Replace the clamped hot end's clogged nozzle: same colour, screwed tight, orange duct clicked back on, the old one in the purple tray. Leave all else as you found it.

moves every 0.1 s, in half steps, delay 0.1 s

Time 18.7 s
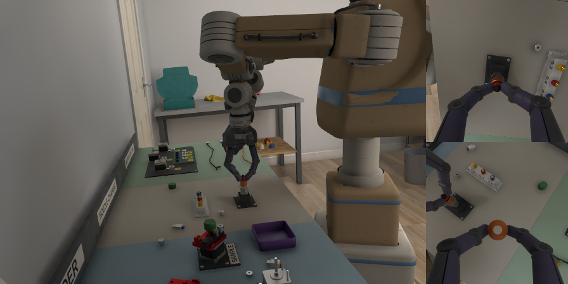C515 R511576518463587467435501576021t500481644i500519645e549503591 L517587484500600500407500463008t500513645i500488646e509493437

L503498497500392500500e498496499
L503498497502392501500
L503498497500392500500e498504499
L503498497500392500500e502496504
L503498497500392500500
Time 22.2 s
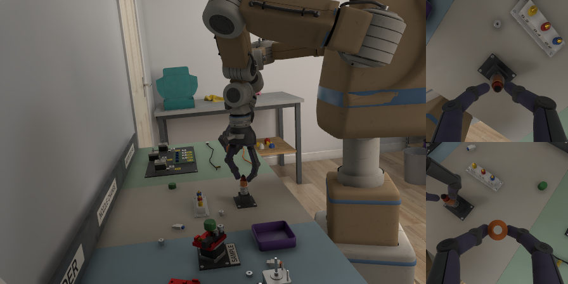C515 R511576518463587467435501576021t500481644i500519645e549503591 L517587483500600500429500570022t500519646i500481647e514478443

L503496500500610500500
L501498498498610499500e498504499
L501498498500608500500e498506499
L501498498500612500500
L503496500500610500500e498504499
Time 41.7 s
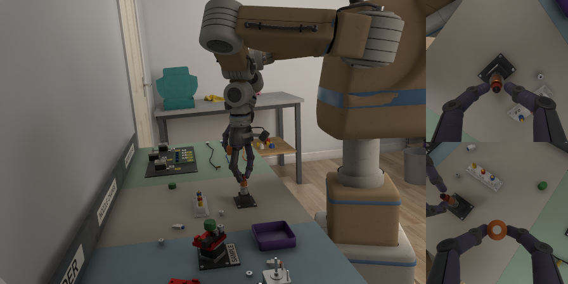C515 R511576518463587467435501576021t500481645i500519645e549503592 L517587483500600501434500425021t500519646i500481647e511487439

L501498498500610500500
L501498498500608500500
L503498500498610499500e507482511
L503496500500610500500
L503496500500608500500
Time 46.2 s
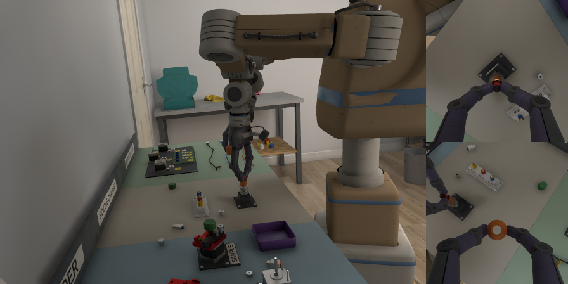C515 R511576518463587467435501576021t500481645i500519645e549503592 L517586484500600500452500412008t500512646i500488646e509492437

L504496498501392498500e502494501
L504494498502392501500
L504494498502394501500
L504496498500408500500e498500499
L503496500500424500500e500488503
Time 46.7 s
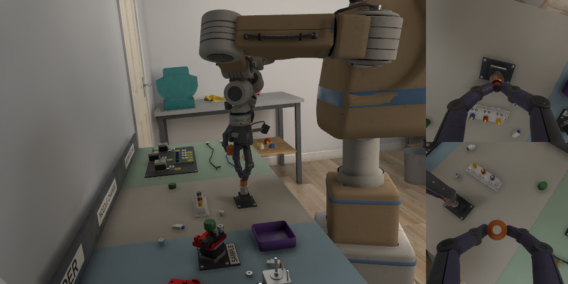C515 R511576518463587467435501576021t500481645i500519645e549503592 L517586483499600500546500411008t500512646i500488646e509493436

L503496500500456500500
hold
hold
hold
L503484500
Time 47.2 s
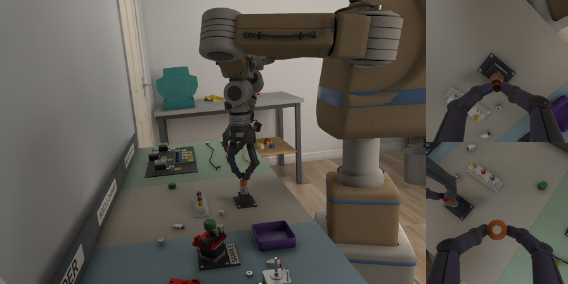C515 R511576518463587467435501576021t500481645i500519645e549503592 L517586483500600500575500433008t500513646i500488646e509492437

L503470497
L499456492501500498500
L493448481504500498500
L481458448509498492500e496476414
L472476415516496487500e501492371
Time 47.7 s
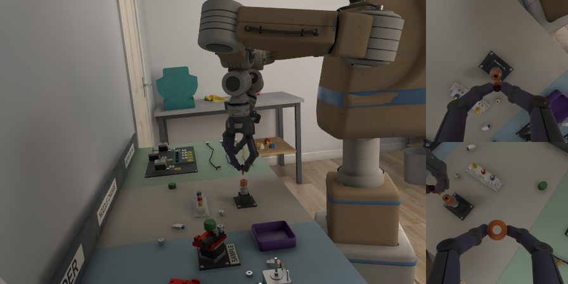C515 R511576518463587467435501576021t500481645i500519645e549503592 L516578482500600501574501433008t500513646i500488646e509487432

L476490391518496484500e512506344
L489496385520496483500
L506500386520496483500
L521502387520496483500
L538506391520494483500
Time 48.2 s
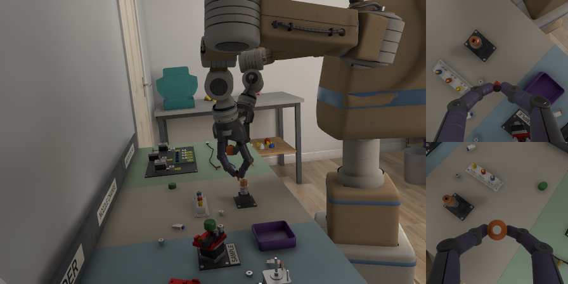C515 R511576518463587467435501576021t500481645i500519645e549503592 L512575456513597518577501436008t500513646i500488646e515488394

L549510400518494484500
L557516409516496484500
L558524424514498486500
L546538447509498489500
L527546470505498494500
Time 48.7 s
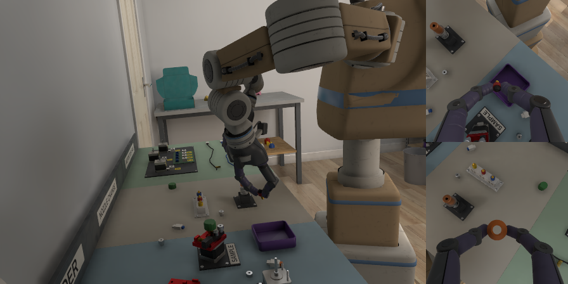C515 R511576517463587467435501576021t500481645i500519645e549503592 L525579431525590535579501439008t500513646i500488646e537497365

L513542487e500506500
L505530497e491502505
L503514500e493502505
hold
L502496501
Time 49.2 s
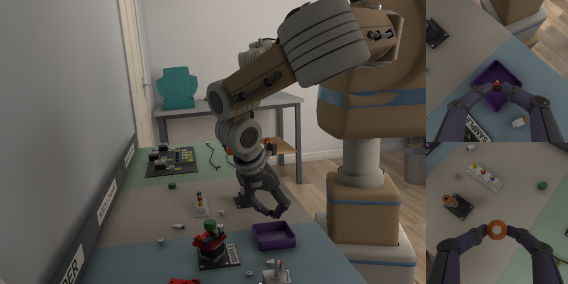C515 R511577518463587467435501576021t500481645i500519645e549503592 L528589427528589537580500440008t500513646i500488646e539500363

hold
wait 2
L502496504
hold
L502496504
hold
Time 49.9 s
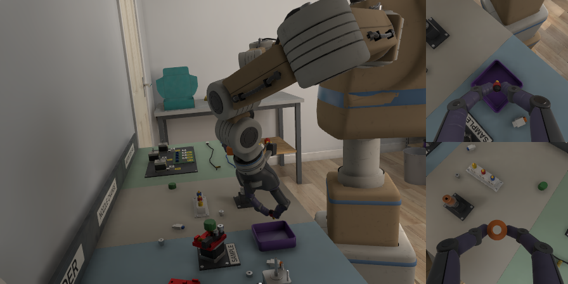C515 R511576518463587467435501576021t500481645i500519645e549503592 L528589427528589537580500440008t500513646i500488646e539500363

hold
hold
L502514501
L502532501
L503544503
L503542503
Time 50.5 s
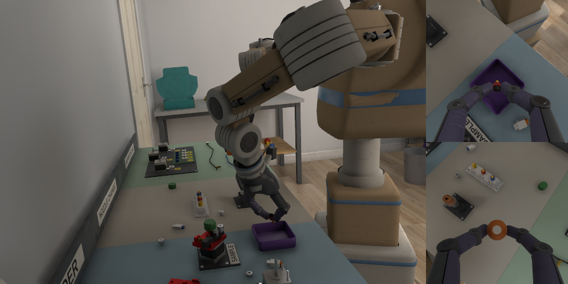C515 R511576518463587467435501576021t500481645i500519645e549503592 L528592427528589537580500440008t500513646i500488646e538501364

L502534501
L502520501500500500500t500488495i500518492
L502508501t500496499i500506498
Lt500501500i500499500
Lt500503500i500497500
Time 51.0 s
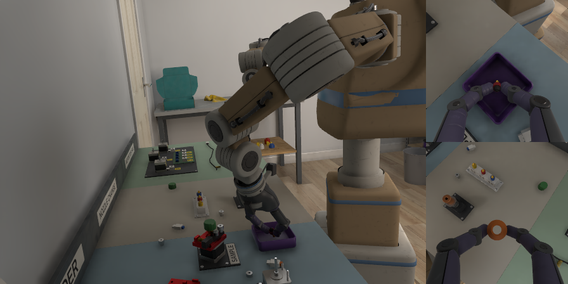C515 R511576518463587467435501576021t500481645i500519645e549503592 L528600428528588537580500440009t500513646i500487647e535505367

Lt500505500i500496500
Lt500507500i500493500
Lt500505500
Li500497500
L502494501i500499500
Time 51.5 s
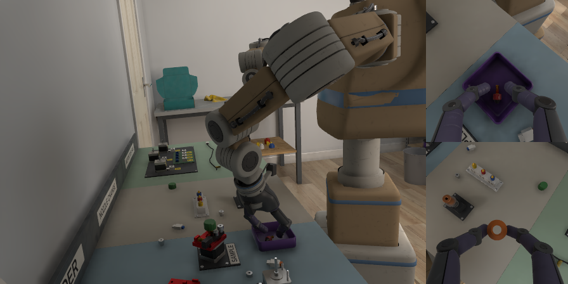C515 R511576518463587467435501576021t500481645i500519645e549503592 L528600427528589537580500440023t500521646i500481647e535505367

L502478501
L503456503
L500430503
L492412506497498500500
L472410515492492501500
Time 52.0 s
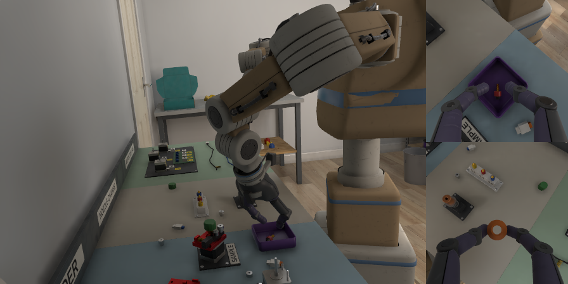C515 R511576517463587467435501576021t500481645i500519645e549503592 L527592428528589537580500440025t500521646i500480647e538502364

L449418528486488501500
L427436544482482503500e438456555
L417454553479478503500
L415468565478476505500
L422478573479476506500
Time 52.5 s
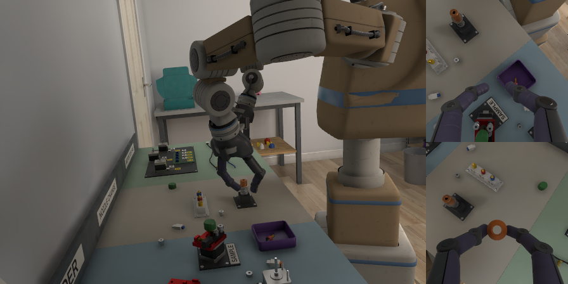C515 R511576518463587467435501576021t500481645i500519645e549503592 L512574435522593529587495451025t500521646i500480647e528492374

L429486579478474508500
L434492586478474511500
L443502591480474512500e455484624
Rt500536479i500450464 L451508597480474512500
L460516602481474513500
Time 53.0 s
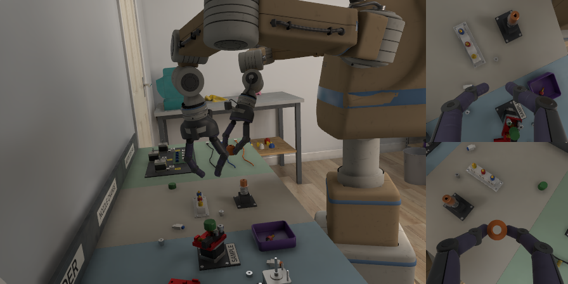C515 R511576518463587467435501576021t500481645i500519645e549503592 L493572456511598513596493473025t500521646i500480647e512486403

L470530599484474513500
L481554583488478511500
L491572560490486510500
L497578532495492506500
L500572510
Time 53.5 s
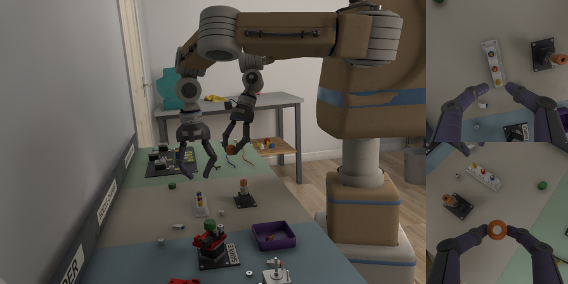C515 R511576518463587467435501576021t500481645i500519645e549503592 L485583479502600501600498494025t500521646i500480647e509493435

L501556498
L503540497
L503530497
L501522498
L503512500
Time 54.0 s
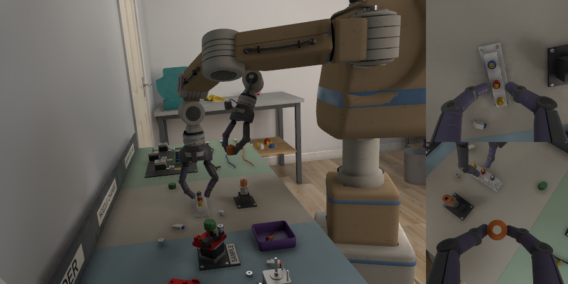C515 R511576518463587467435501576021t500481645i500519645e549503592 L485597480501600500600499495025t500521646i500480647e509502439

hold
hold
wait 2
L503498497
L504498495
hold
